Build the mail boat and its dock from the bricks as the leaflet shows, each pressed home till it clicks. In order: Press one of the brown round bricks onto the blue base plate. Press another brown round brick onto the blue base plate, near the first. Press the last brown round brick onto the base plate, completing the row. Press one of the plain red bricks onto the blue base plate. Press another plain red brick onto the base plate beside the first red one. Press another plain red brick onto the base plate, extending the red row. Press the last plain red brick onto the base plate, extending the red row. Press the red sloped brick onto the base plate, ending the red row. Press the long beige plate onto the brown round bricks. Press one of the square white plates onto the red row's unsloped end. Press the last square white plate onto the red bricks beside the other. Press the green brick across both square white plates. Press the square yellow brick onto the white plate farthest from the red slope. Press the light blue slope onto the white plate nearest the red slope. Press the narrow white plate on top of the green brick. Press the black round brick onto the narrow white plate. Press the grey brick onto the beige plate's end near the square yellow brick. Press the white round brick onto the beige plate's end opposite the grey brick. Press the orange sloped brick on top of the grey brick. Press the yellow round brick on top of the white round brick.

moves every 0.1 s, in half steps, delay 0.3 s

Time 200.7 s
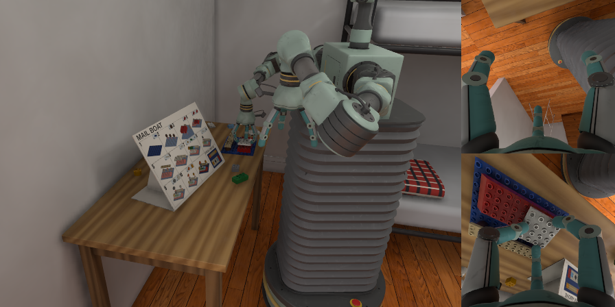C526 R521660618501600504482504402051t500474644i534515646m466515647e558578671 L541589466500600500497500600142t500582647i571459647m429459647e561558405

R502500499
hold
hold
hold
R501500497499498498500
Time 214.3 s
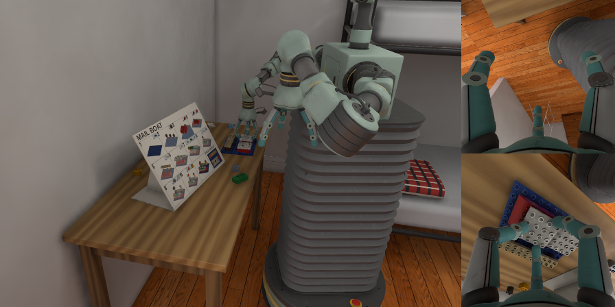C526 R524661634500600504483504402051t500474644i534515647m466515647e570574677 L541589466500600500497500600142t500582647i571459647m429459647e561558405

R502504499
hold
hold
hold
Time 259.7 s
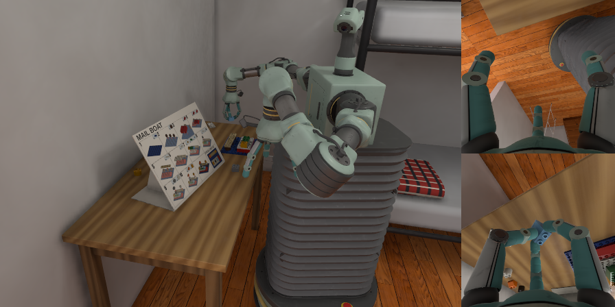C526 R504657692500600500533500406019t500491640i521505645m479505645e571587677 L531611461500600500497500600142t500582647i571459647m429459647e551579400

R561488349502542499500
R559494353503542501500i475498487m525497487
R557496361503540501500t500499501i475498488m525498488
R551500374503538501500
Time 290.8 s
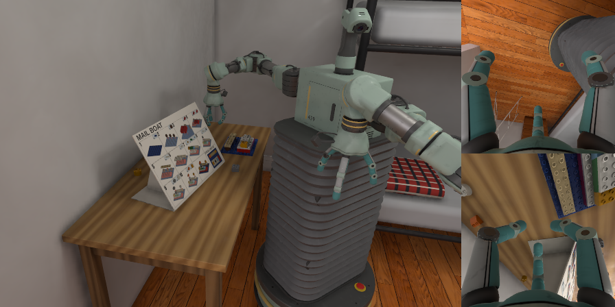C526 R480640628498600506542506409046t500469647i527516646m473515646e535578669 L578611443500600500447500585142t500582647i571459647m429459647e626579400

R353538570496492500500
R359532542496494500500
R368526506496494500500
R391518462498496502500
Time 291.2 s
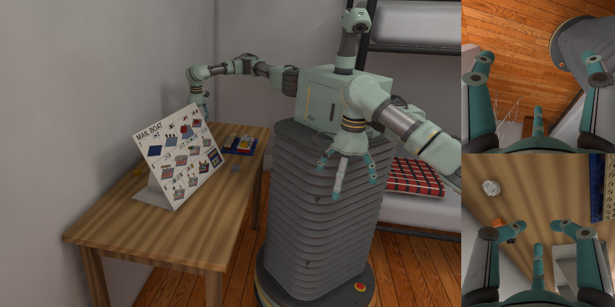C526 R458647643500600502546502411046t500469647i527516646m473515646e525580665 L578611443500600500447500585142t500582647i571459647m429459647e626579400

R417512431e415506423
R443516423
R461522433
R477528454
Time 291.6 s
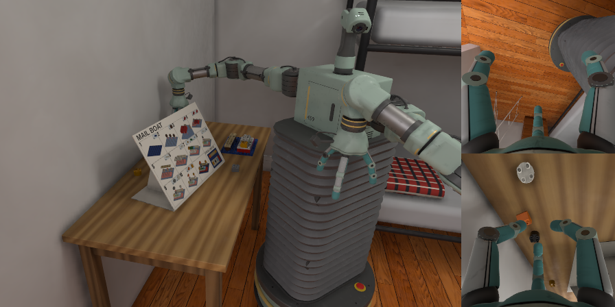C526 R437652647501600499548499412046t500469647i527516646m473515646e506583652 L578611443500600500447500585142t500582647i571459647m429459647e626579400

R488530474
R496520488
hold
hold
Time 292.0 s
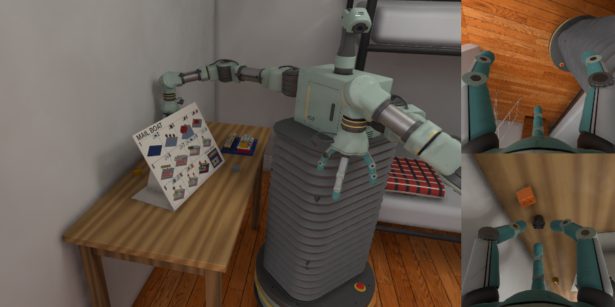C526 R429656637500600500549500413046t500469647i527516646m473515646e498584644 L578611443500600500447500585142t500582647i571459647m429459647e626579400

hold
hold
hold
R502496498
R502496496
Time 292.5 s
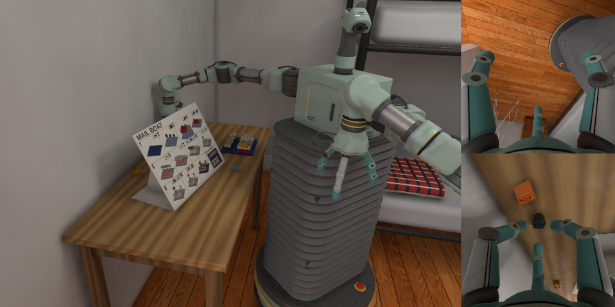C526 R428659635500600500549500413046t500469647i527516646m473515646e497585642 L578611443500600500447500585142t500582647i571459647m429459647e626579400

hold
hold
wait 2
R504514498
R504532498
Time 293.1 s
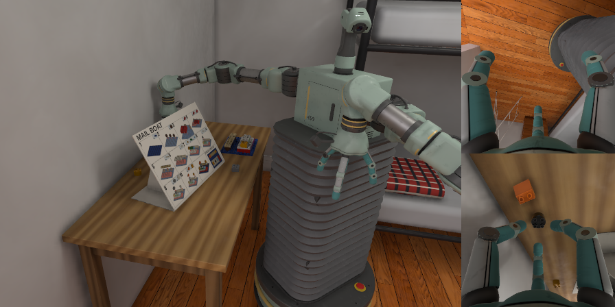C526 R428659635500600500549500413046t500469647i527516646m473515646e497585642 L578611443500600500447500585142t500582647i571459647m429459647e626579400

R504548498
R504550498502498500500
R504544498
R504532500
R502520502
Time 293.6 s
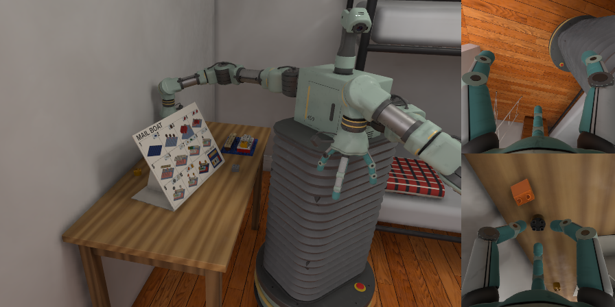C526 R428663635500600500549500413046t500469647i527516646m473515646e497586642 L578611443500600500447500585142t500582647i571459647m429459647e626579400

hold
hold
R502496498t500505500i497498500m503498500
Rt500513500i490494500m510494500
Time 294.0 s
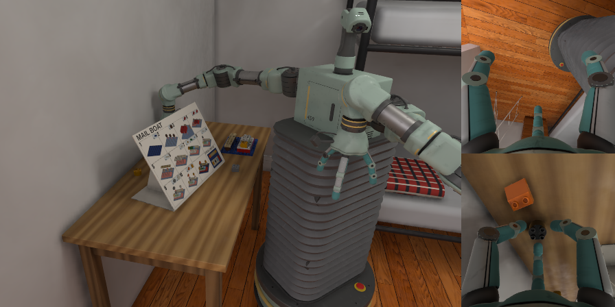C526 R428669635500600501549500413046t500469647i527516646m473515646e496589640 L578611443500600500447500585142t500582647i571459647m429459647e626579400

Rt500513500i490494500m510494500
Rt500506500i490494500m510494500
Rt500502499i498499499m502499499
Rt500510495i488493493m512493493
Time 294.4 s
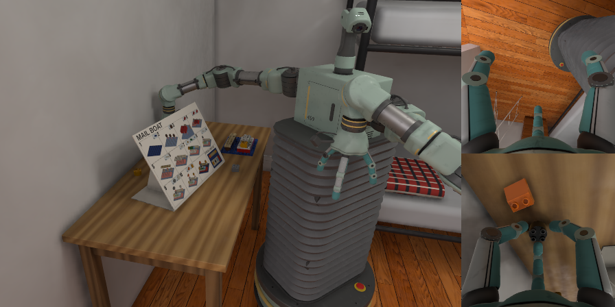C526 R428670635500600500549500413037t500475647i524514647m476513647e495589640 L578611443500600500447500585142t500582647i571459647m429459647e626579400

Rt500519490i478488486m522488486
Rt500524487i472484481m528484481
hold
hold
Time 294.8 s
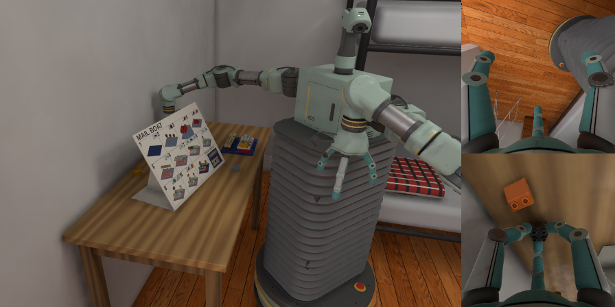C526 R428669635500600500549500413027t500480647i520511647m481511647e496589640 L578611443500600500447500585142t500582647i571459647m429459647e626579400

R504476500m528485482
R506454498
R514424496
R530406491
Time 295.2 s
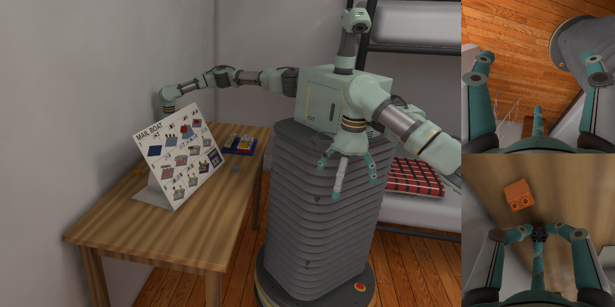C526 R428670635500600500549500413025t500482646i519511646m481510646e496589640 L578611443500600500447500585142t500582647i571459647m429459647e626579400

R556400481
R580406473
R593422466
R593440466
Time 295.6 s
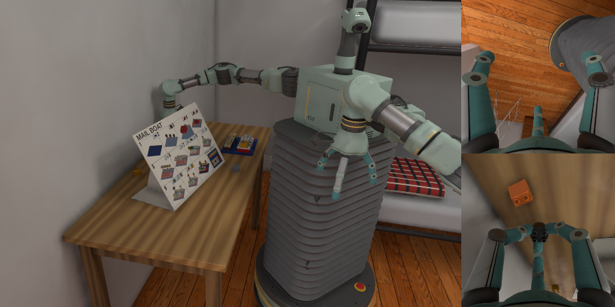C526 R430661634500600501550501413025t500482646i519511646m481510646e498585644 L578611443500600500447500585142t500582647i571459647m429459647e626579400

R583464469
R572484475
R552504483
R532514489
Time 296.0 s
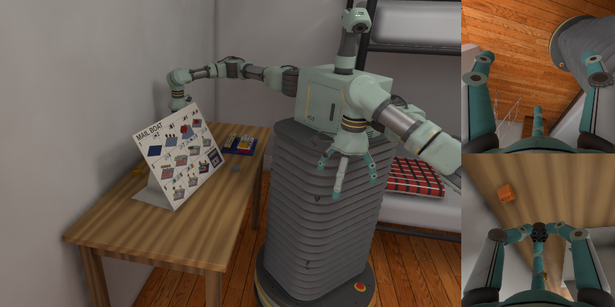C526 R442648630499600501550501413025t500482646i519511646m481510646e508581654 L578610443500600500447500585142t500582647i571459647m429459647e626579400

R516514494
hold
hold
hold
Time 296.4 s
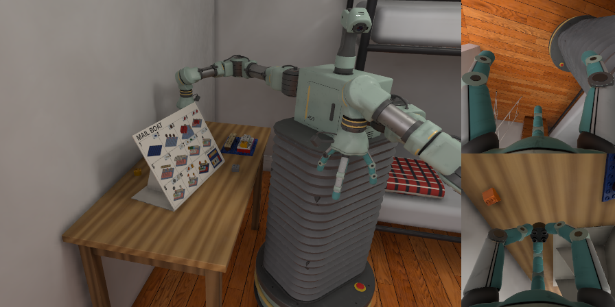C526 R451647626499600501550501413025t500482646i519511646m481510646e514581658 L578611443500600500447500585142t500582647i571459647m429459647e626579400

hold
B500500497
B498501487
B496503472
B495504457
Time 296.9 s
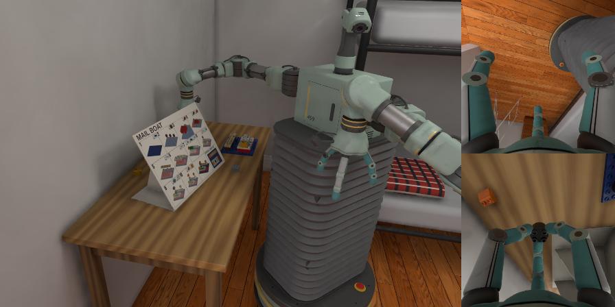C526 R452649626500600501550501413025t500482646i519511646m481510646e514581658 L578611443500600500447500585142t500582647i571459647m429459647e626579400

B494505444
B492506433
B491508426
B491508422
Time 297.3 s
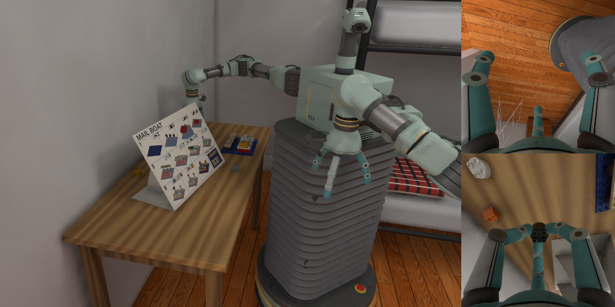C526 R459649636500600501543501410025t500482646i519511646m481510646e524581664 L573611445500600500453500588142t500582647i571459647m429459647e618579399

B491508421
B491507424
B492506431
B493505441
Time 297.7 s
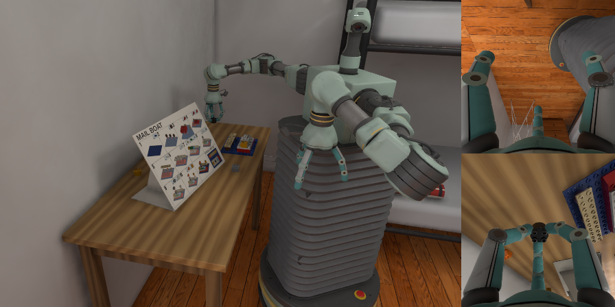C526 R485649662500600500525500403025t500482646i519511646m481510646e553581677 L558610452500600500471500596142t500582647i571459647m429459647e594579398

B494505453
B496503467
B498502483
hold
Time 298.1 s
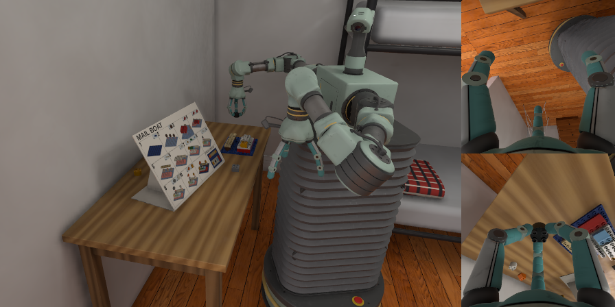C526 R515649682500600500505500400025t500482646i519511646m481510646e585581684 L546610462500600500490500600142t500582647i571459647m429459647e570579402

hold
hold
hold
R503478489500496500500t500522488i472485482m529485481
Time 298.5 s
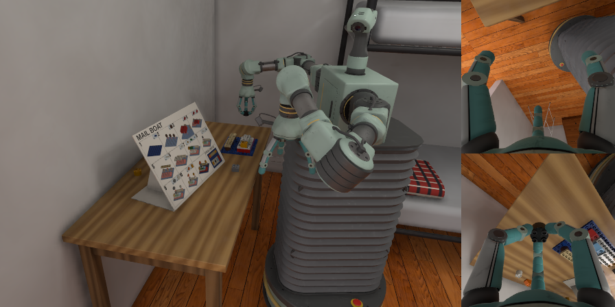C526 R525649687500600500499500400025t500482646i519511646m481510646e595581684 L542611466500600500497500600142t500582647i571459647m429459647e562579405

R502464476500492500500
R499456444500480500500
R499462412500466500500
R497476378500452500500
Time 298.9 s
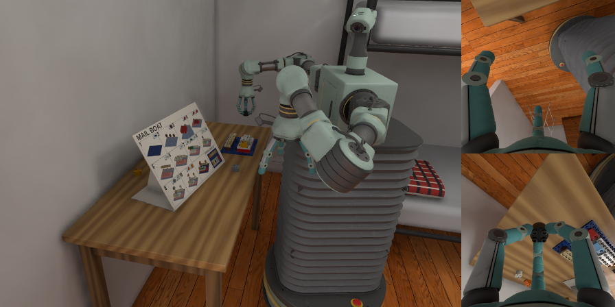C526 R525648687500600500500500400025t500482646i519511646m481510646e595581684 L542611466500600500497500600142t500582647i571459647m429459647e563579404

R496490353500442500500
R497502339500438500500
R497508336500436500500
R497508343500440500500
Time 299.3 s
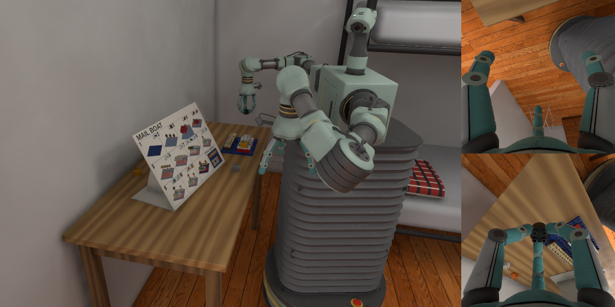C526 R524643676500600501514501401025t500482646i519511646m481511646e594581684 L542611466500600500497500600142t500582647i571459647m429459647e563579404

R498510352497444499500
R498512368497450499500e419504481
R498518384497456499500e421504477
R500524407500464500500
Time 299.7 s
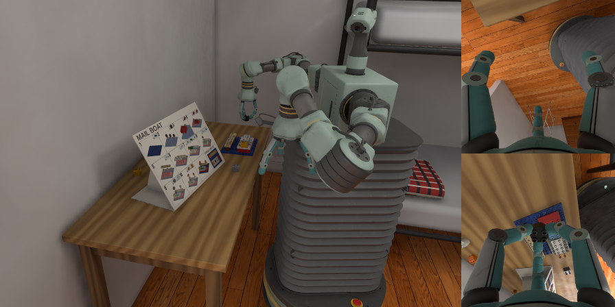C526 R523644651500600501547501412025t500482646i519511646m481511646e586581683 L542611466500600500497500600142t500582647i571459647m429459647e563579404

R502528429500472500500
R502530452500482500500
R502528473498488501500
R502522487
